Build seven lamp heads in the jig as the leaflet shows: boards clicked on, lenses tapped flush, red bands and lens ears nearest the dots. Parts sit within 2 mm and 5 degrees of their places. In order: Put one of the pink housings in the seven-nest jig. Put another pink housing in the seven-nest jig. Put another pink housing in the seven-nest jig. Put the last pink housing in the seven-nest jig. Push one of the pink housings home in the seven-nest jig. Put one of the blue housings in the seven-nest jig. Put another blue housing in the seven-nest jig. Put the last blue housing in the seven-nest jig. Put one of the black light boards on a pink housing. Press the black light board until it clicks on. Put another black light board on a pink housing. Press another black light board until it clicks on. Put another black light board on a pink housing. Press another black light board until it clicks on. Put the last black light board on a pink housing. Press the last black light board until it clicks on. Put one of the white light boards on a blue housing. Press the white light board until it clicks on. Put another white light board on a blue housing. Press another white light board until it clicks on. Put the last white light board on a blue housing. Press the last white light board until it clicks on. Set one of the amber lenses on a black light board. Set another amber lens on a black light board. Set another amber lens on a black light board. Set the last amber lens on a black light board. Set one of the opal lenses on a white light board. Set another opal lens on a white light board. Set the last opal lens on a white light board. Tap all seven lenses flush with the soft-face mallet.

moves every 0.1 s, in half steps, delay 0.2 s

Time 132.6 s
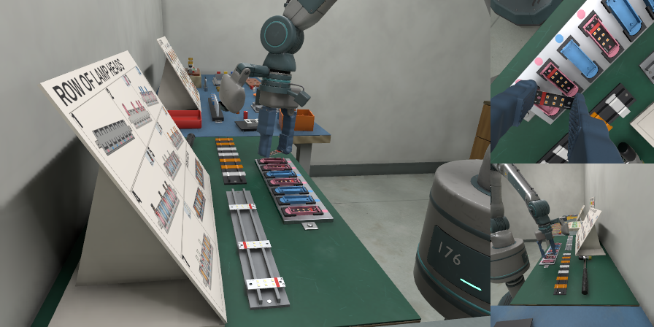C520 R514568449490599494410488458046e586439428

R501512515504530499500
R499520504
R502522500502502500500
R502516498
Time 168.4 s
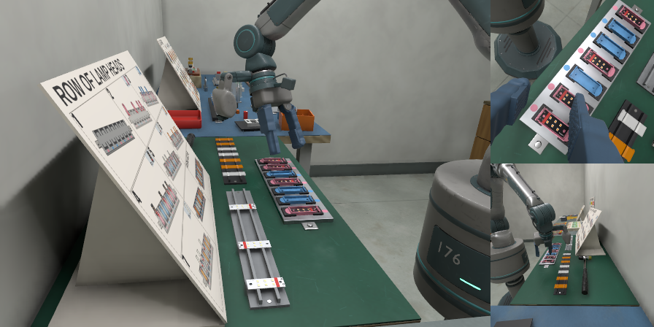C520 R520566439527591468425499434054e573449433

R494498334499388521500
R492498316494388520500
R491498304490390519500
R491496304487390517500
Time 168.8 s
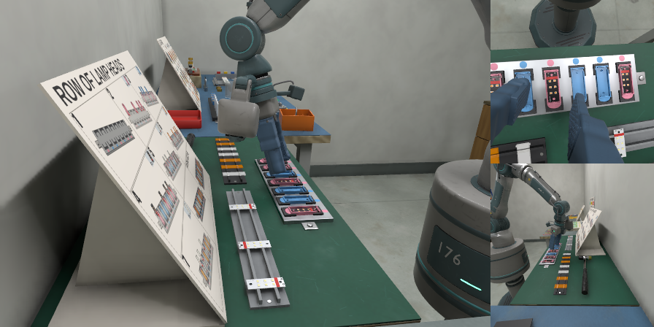C520 R519566412530595490487494401054e574445416

R492498312482390513500
R491498326479388511500
R493498349475388506500
R493498374476390502500
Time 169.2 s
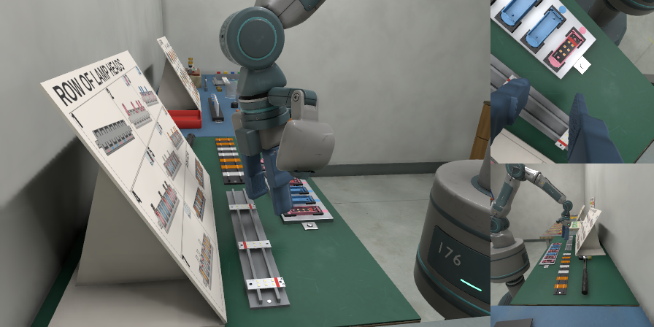C520 R516566368521598503571487430054e576446390

R494500407478396496500
R495502433481408495500
R497510462487438495500
R501518482492468499500
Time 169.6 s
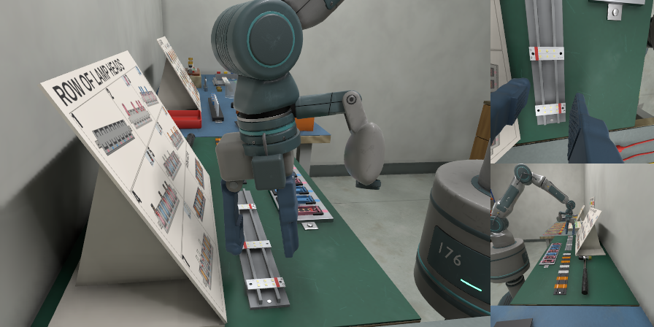C520 R515566348520598504598480492054e575449381

hold
R502504500498498500500
hold
hold
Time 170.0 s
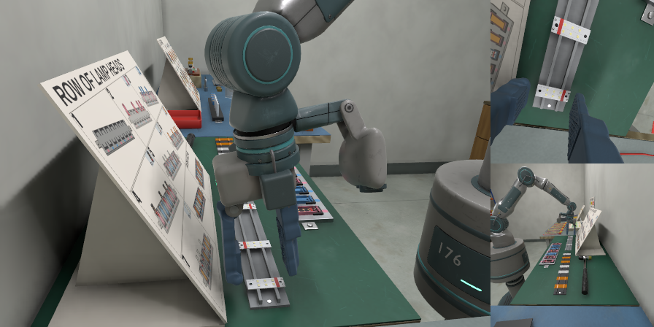C520 R515569344521598503597479515054e573452378

hold
hold
R500498504
hold
R500498504
